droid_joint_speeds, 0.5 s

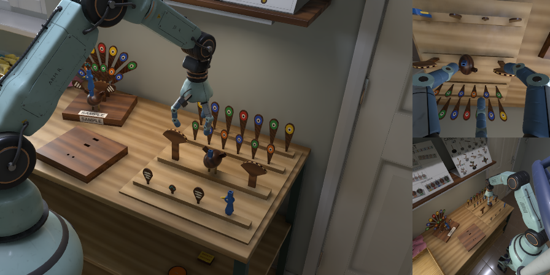R joints 17 36 86 2 53 -81, 538 -163 212, 0 1 -100, 45 89 1, 93, tips 0 -55 147, 47 27 146, -47 27 146. Torso joints 314. Base. Camera -460 -699 919, 74 37 -56, 47 -88 3

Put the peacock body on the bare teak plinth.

[0.12, 0.34, -0.23, 0.01, -0.11, -0.05, 0.34, 0.000, 0.000, 0.000, 0.000, 0.000, 0.000, 0.000, 0.000, 0.000, 0.000, 0.000, 0.000, 0.000]
